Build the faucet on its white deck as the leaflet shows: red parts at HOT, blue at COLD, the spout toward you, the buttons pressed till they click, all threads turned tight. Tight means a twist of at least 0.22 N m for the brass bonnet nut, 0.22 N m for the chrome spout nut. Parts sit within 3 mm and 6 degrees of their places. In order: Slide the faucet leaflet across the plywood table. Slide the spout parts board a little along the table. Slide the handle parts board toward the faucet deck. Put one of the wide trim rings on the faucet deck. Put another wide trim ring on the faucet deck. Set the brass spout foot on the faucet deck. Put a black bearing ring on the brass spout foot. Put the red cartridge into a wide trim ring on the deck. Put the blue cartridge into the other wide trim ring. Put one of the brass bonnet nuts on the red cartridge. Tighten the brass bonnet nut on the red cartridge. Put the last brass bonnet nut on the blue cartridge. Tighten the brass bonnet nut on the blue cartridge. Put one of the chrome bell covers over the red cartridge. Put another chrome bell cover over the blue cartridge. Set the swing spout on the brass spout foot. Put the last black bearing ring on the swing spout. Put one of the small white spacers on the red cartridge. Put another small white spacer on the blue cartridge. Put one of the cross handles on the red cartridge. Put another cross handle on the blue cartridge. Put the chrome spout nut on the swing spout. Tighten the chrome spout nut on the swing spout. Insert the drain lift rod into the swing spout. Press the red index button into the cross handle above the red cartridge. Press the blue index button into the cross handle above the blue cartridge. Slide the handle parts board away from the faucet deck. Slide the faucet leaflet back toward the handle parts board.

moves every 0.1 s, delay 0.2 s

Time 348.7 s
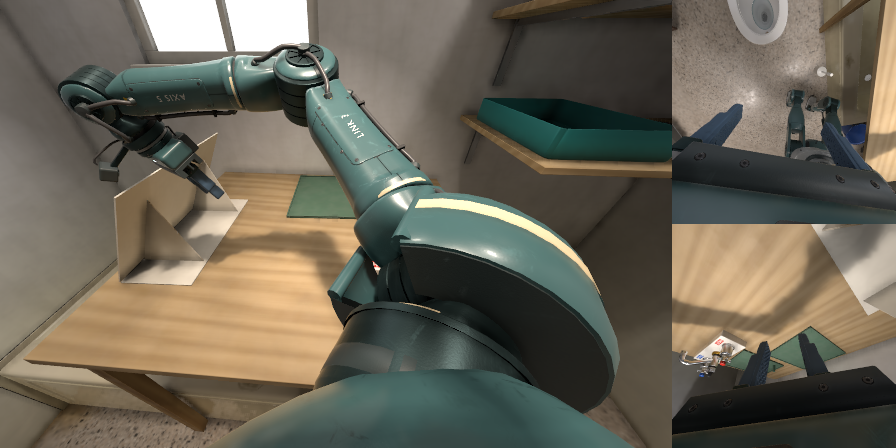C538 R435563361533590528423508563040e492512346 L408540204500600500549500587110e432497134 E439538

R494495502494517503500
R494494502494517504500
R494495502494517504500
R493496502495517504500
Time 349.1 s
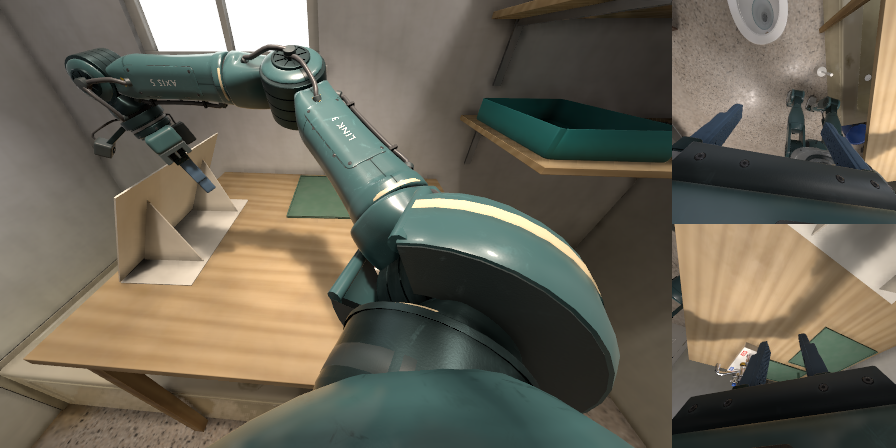C538 R433560362534594511441512580040e488514344 L408540204500600500549500587110e432497134 E439538

R492497502495517505500
R493497503495517506500
R493496503496517506500
R492496503496517506500
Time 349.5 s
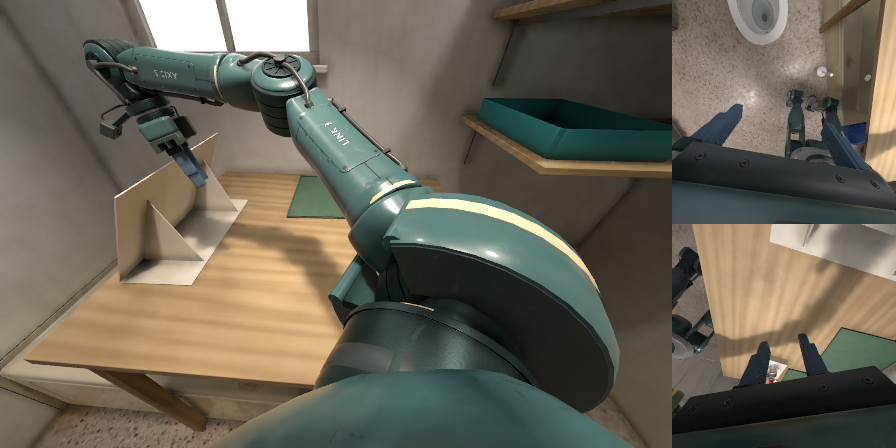C538 R430558363528596494463516591040e485516343 L408540204500600500549500587110e432497134 E439538

R492496503496517506500
R492496504497517506500
R492496504497517506500
R491496504497517506500
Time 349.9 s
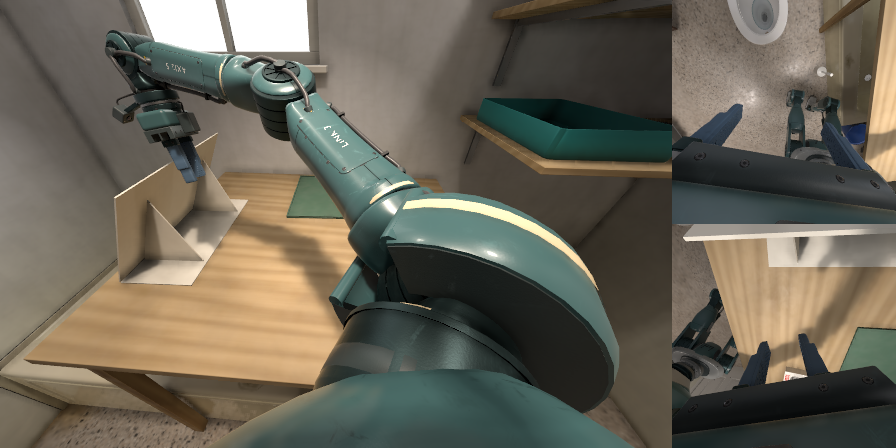C538 R426556364516597482486520597040e485517344 L408540204500600500549500587110e432497134 E439538

R491496504498517507500
R491496504498517507500
R492496505498517507500
R491496505499517507500
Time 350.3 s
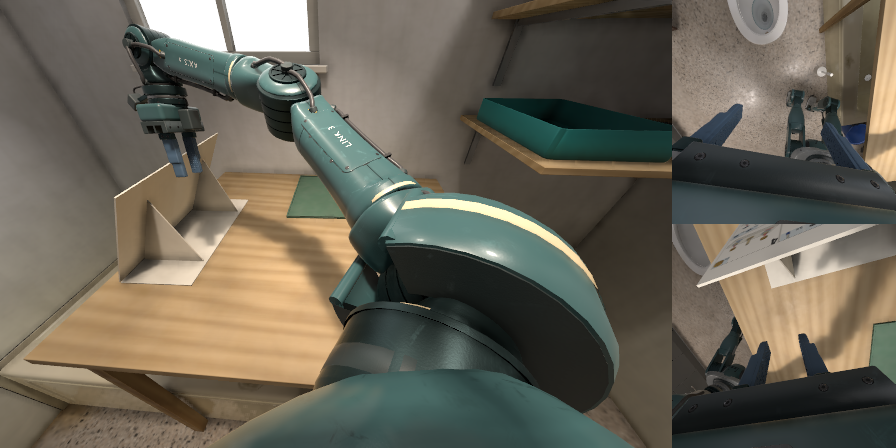C538 R422554366501597476509524597040e487518345 L408540204500600500549500587110e432497134 E439538

R491495505499517507500
R491495505499517507500
R492496506500517508500
R492496506501517508500
